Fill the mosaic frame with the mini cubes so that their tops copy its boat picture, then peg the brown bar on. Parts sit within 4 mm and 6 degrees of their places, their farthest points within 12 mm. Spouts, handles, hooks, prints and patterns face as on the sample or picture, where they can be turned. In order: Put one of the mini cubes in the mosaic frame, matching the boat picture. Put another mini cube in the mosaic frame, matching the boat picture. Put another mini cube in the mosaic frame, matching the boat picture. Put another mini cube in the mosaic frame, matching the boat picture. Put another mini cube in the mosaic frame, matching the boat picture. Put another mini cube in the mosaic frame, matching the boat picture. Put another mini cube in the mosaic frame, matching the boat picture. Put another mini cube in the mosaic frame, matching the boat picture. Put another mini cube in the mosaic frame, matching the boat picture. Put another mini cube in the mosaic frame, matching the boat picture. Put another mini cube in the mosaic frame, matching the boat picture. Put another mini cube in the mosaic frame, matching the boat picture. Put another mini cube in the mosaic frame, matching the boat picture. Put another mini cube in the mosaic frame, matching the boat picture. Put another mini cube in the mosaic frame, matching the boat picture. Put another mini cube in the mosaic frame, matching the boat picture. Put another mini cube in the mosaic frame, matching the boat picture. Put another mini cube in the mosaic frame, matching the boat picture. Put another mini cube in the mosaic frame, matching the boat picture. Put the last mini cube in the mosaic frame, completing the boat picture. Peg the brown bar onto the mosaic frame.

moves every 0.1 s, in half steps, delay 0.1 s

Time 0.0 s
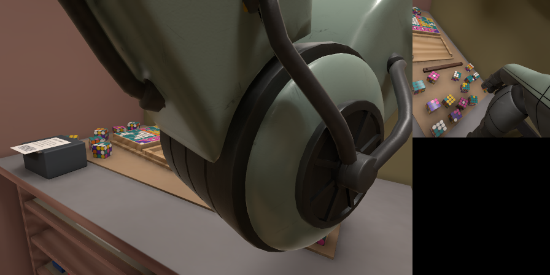C516 R558501347500600500518500598115t519487648i527625649m505626650r484626645e509508286

hold
B500500501
B500500504
B500500509
B500500514
B500500518
B500500522
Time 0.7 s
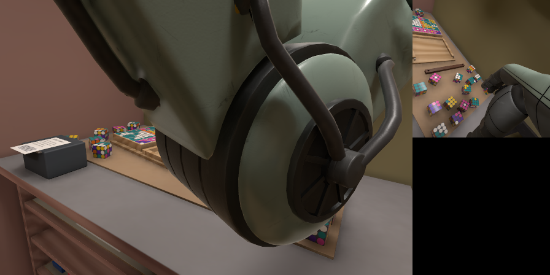C516 R556501349500600500515500599115t519487648i527625649m505626650r484626645e508508287

B500500526
R497500501 B500500530
B500500534
B500500537
B500500541
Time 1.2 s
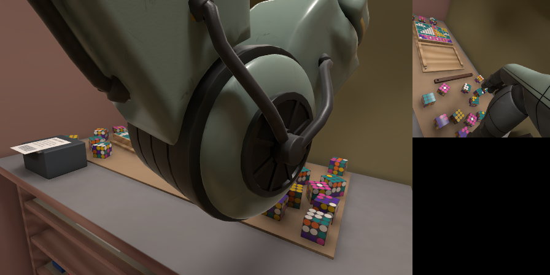C516 R543501359500600500505500600115t519487648i527625649m505626650r484626645e502508292

B500500545
B500500548
B500500551
B500500554
B500500557
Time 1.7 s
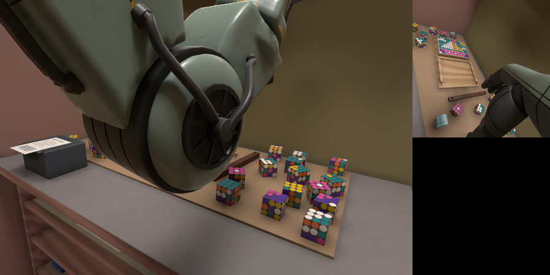C516 R521501372500600500487500599115t519487648i527625649m505626650r484626645e492508299

B500500559
B500500561
B500500563
B500500565
R497500501 B500500567
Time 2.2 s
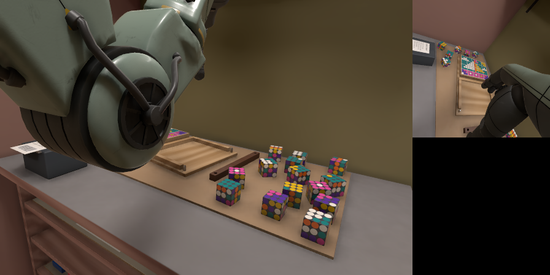C516 R488501383500600500465500594115t519487648i527625649m505626650r484626645e477508306

B500500568
B500500569
B500500570
B500500571
B500500571
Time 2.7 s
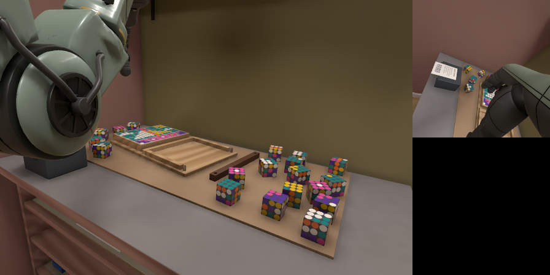C516 R448501386500600500442500581115t519487648i527625649m505626650r484626645e458508308

B500500571
B500500570
B500500570
B500500569
B500500568
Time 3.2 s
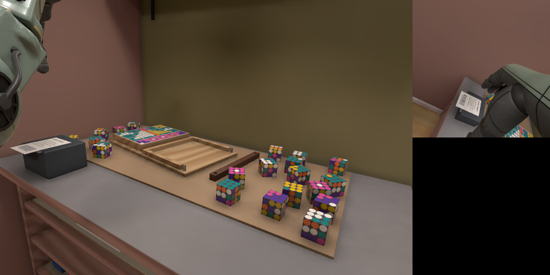C516 R409501378500600500422500562115t519487648i527625649m505626650r484626645e439508306

B500500566
B500500565
B500500563
B500500561
B500500558
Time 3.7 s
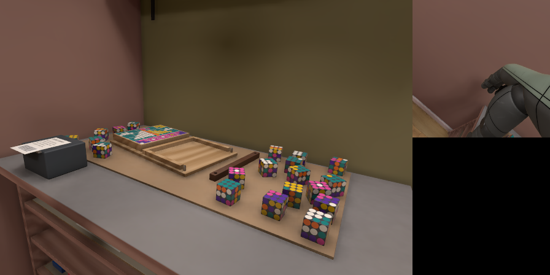C516 R375501361500600500409500541115t519487648i527625649m505626650r484626645e422508299

B500500556
R502498501 B500500553
B500500550
B500500547
B500500544
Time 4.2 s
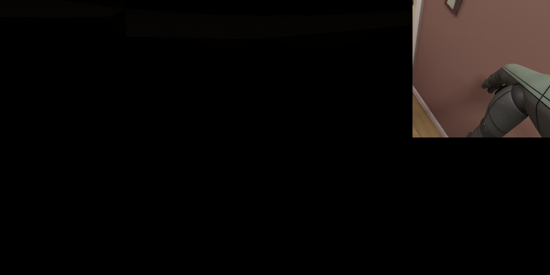C516 R351501341500600500402500521115t519487648i527625649m505626650r484626645e410508290

B500500540
B500500537
R502500501 B500500533
B500500529
B500500524
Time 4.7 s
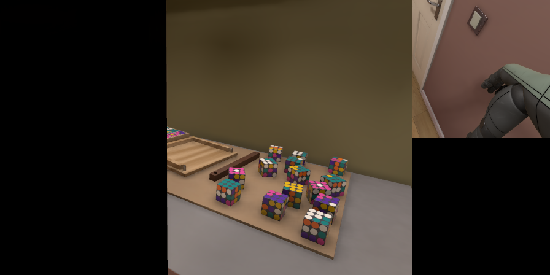C516 R336501324500600500400500506115t519487648i527625649m505626650r484626645e402508282

B500500520
B500500516
R501500503 B500500512
B500500508
R500500500
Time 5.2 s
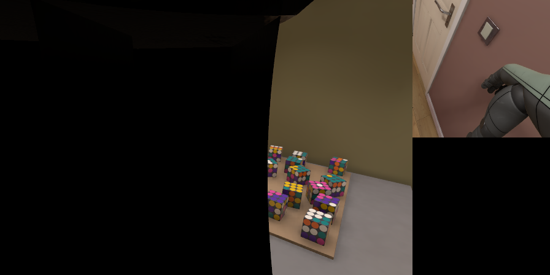C516 R330501315500600500400500498115t519487648i527625649m505626650r484626645e399508278

B500500499
B502500495
B503500490
B504500486
B505500482
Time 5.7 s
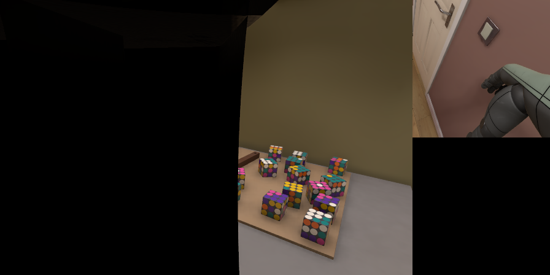C516 R330501315500600500400500499115t519487648i527625649m505626650r484626645e399508279

B507500478
R502500501 B508500474
B509500470
B510500466
B511500463
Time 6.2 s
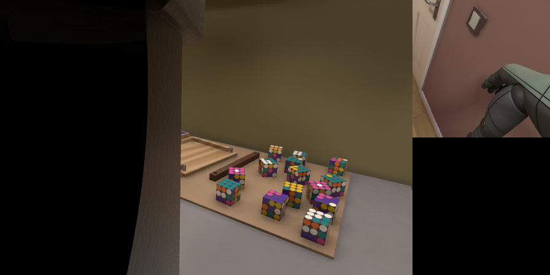C516 R334501327500600500400500508115t519487648i527625649m505626650r484626645e399508284

R499500502 B512500459
B514499456
B515499452
R500500500 B515499450
B516499448
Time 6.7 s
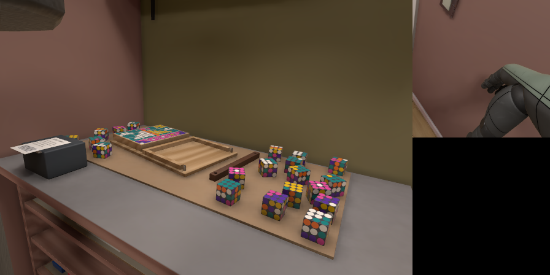C516 R343501346500600500403500524115t519487648i527625649m505626650r484626645e400508293

B517499445
B518499442
B518499439
B519499437
R502500501 B520499436
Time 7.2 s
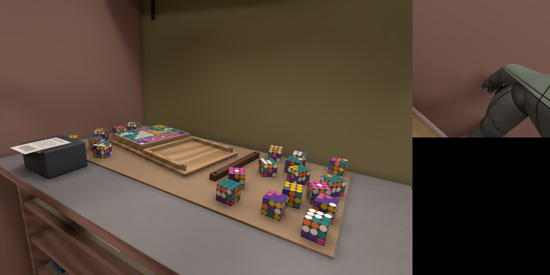C516 R360501369500600500410500544115t519487648i527625649m505626650r484626645e405508305

B520499435
B521499433
B521498431
B521498429
B521498431
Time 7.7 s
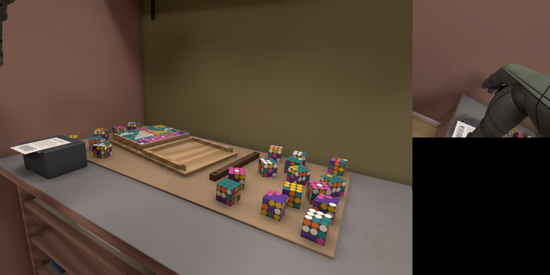C516 R386501391500600500425500566115t519487648i527625649m505626650r484626645e412508318

B522498431
B522498431
B521498430
B521498431
B521498431
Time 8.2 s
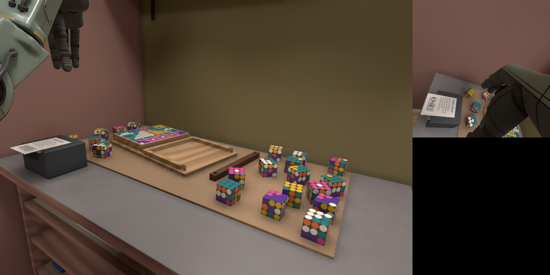C516 R418501406500600500445500584115t519487648i527625649m505626650r484626645e424508328

B521498432
B521498433
B520498435
B520498437
B519498438
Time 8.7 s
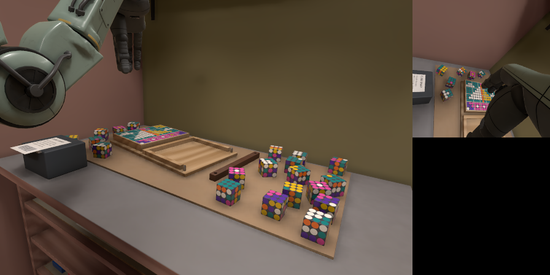C516 R452501412500600500469500595115t519487648i527625649m505626650r484626645e438508335

B518498440
B517498442
B517499444
B517499447
B516499449
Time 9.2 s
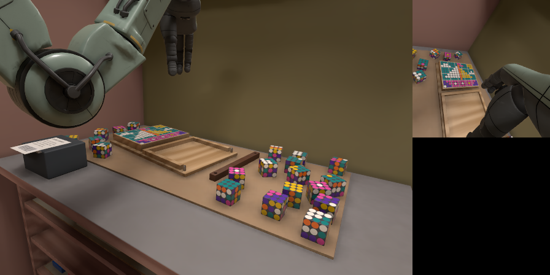C516 R483501409500600500492500600115t519487648i527625649m505626650r484626645e451508338

B514499451
B513499455
B512499458
B511499461
R497500501 B510499465
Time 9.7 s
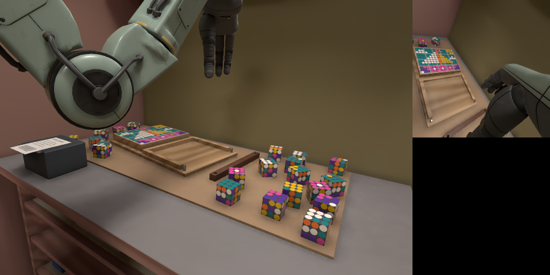C516 R505501402500600500510500599115t519487648i527625649m505626650r484626645e461508338

B510499469
B508499473
B507499477
B505499480
B504499484
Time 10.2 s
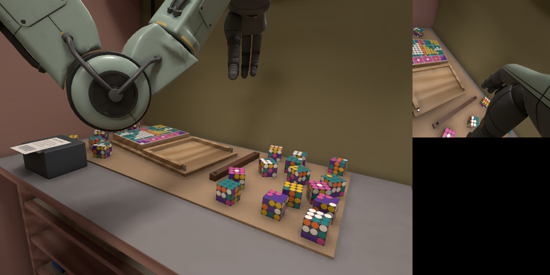C516 R518501396500600500521500598115t519487648i527625649m505626650r484626645e467508337

R499498502 B503499488
B502499492
hold
hold
R498500499
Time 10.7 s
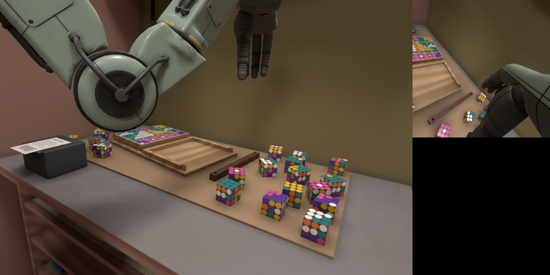C516 R523501394500600500525500597115t519487648i527625649m505626650r484626645e469508337

hold
hold
hold
Rm500499500 B500500500
Ri498500500m500482500r500490501
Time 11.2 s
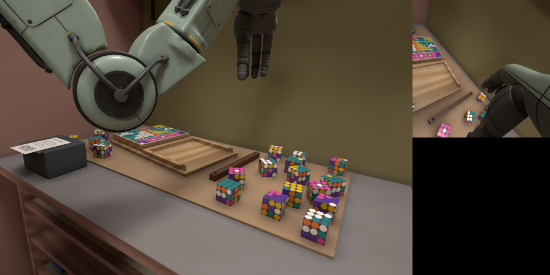C516 R523501394500600500525500597115t519487648i527625649m505626650r484626645e469508337

Ri495500500m500452485r500456495
Ri493500499m502437458r502428464
Rm503452445r503441441
Rm502479460r503473449
Rm501495482r501495475
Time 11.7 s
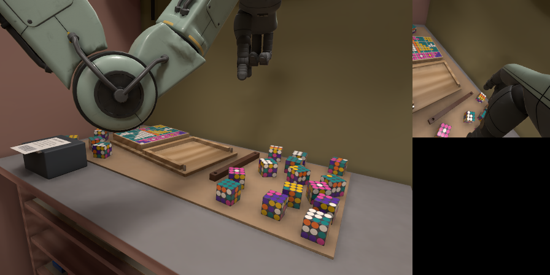C516 R523501394500600500525500597084t519487647i520625648m507555600r486549597e469508337

Rr500499492
Rm500500498r500501494
R497502503t500502501i500491502r500501496
R487510512497498501500t500506501i500487502
R476520523495496502500t500509501i500486501
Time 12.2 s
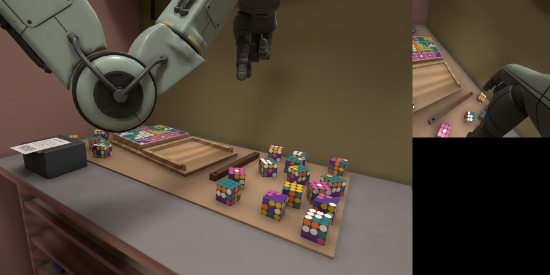C516 R522502394500600500525500597079t520488648i520619650m508553590r487549580e469508337

R464530535493494502500t500511501i500489500
R452538546493494502500i500490500
R443544553493494502500t500506499i500490500
R439548556493494502500t500505499i500490500
R439550557493494502500t500507499i500495500
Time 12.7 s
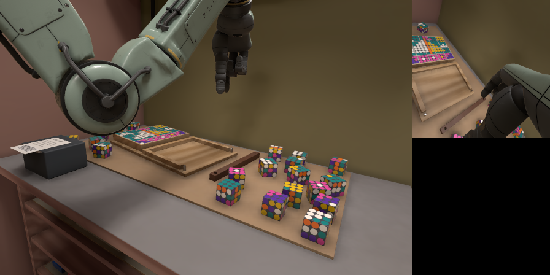C516 R510512406498600493519507598055t520502649i520600650m508553590r487549580e461511341

R438550559494494500500t500509500i500495500
R438550559494494500500t500510500i500496500
R440548554493494502500t500511500
R450540545495494502500t500501500i500497500
R463530535496494500500t500509499i501488498m500500498r500500498
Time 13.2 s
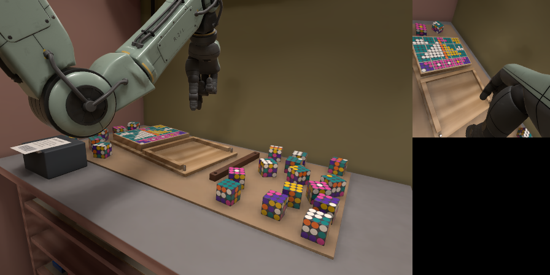C516 R493525421498599485514515598037t520516649i520593650m508553590r487549580e450514346

R477518521496496500500t500501500i499500500m500499500r500499500
R487510512t500501500i499501500m500500501r500500501
Rt500501500i499506501r500500501
Rt500501500
Rt500501500
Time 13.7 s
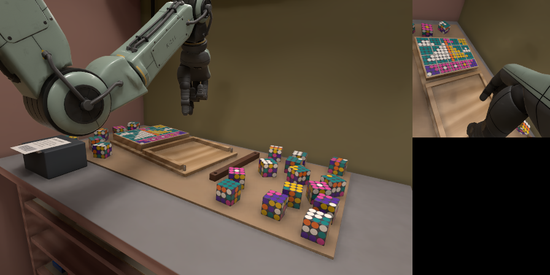C516 R489529425498598483511518598034t520519649i520592650m508553590r487548580e447514348

hold
R498500506497496501500
R493498519493488506500
R483496536489480511500
R474496554486474514500
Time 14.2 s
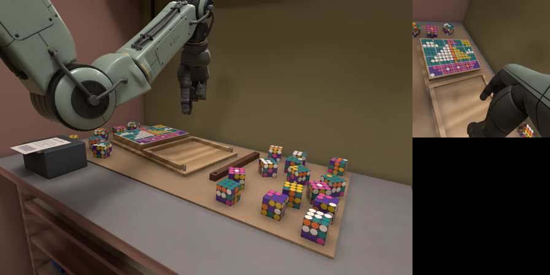C516 R487529428496598479505521598034t520520649i519592650m508553590r487548580e449513350

R465496566483470515500
R460494574482472512500
R457494576483474510500
R459496570484478509500
R464496565487480506500
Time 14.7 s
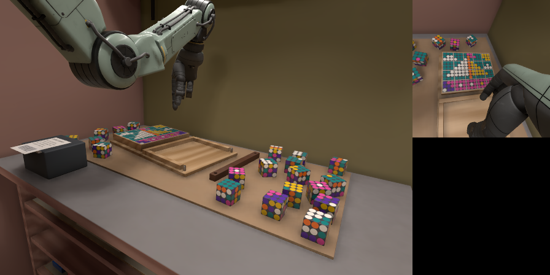C516 R477528446492592461476536590034t520520649i519592650m508553590r487548580e454499370

R468496560487480506500
R473498547487482506500
R478498539488484504500
R482498534488484502500
R485498526491486501500
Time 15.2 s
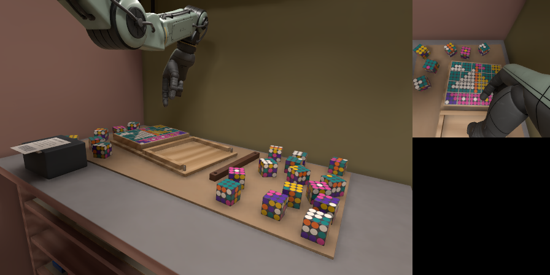C516 R469527459496585447459547578034t520520649i519592650m508553590r487548580e454480388

R489500517493490502500
R495500507
hold
hold
hold
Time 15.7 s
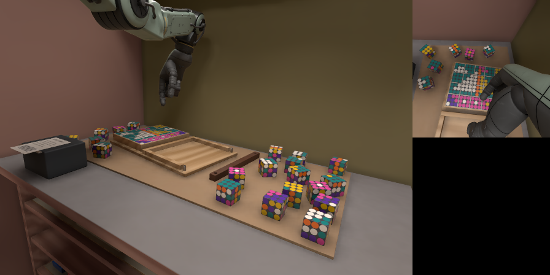C516 R468526462499582443454550573034t520520649i519592650m508553590r487548580e454470395

R514500491504506500500
R530498479509514499500
R546498465511520500500
R560498451511524500500
R573500441511524500500
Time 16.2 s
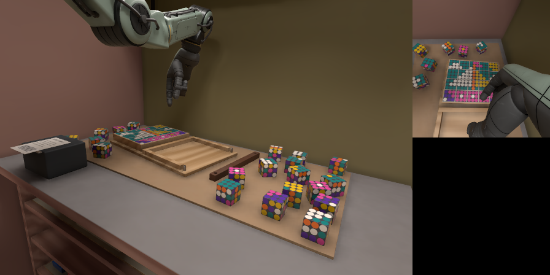C516 R475526457493586450463545581034t520520649i519592650m508553590r487548580e456478388

R580500433509524499500
R582500429510524497500
R581500426510524497500
R579500426510524497500
R577498425510524495500
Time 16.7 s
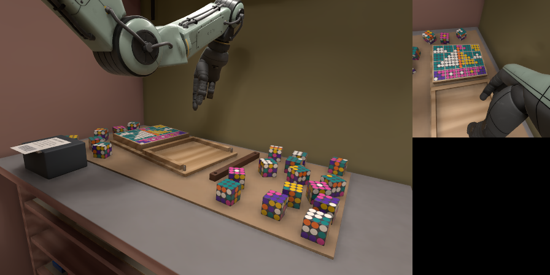C516 R497526438484591462485536592034t520520649i519592650m508553590r487548580e464492371

R576500422509526495500
R572500421509526495500
R570500420509524495500
R569500418509524493500
R567500417507524492500
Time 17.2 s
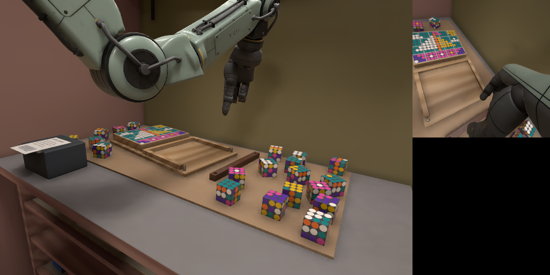C516 R517526417481595476509526596034t520520649i519592650m508553590r487548580e469501354

R565500416507524492500
R565500418507526492500
R562500415506526491500
R560498414506526490500
R556500412506526490500
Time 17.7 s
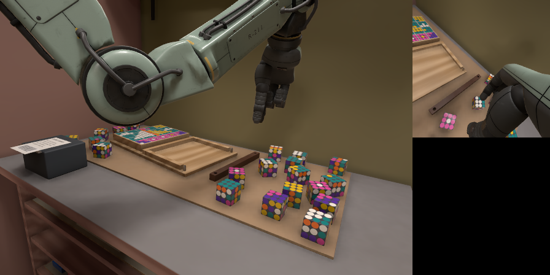C516 R535526394484598488534517592034t520520649i519592650m508553590r487548580e471507339

R554500412506526490500
R553500414504524489500
R552500413504526489500
R547502413504526489500
R538500425503526488500
